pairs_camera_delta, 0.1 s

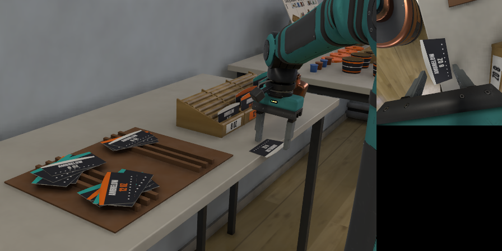R 208 36 1137, -6 93 36, -82 -25 51, 65. Camera 430, 2 -94 -34

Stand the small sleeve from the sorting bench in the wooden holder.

position x=-1 y=-4 z=-12 rotation rx=+6.3 ry=-3.0 rz=+8.7
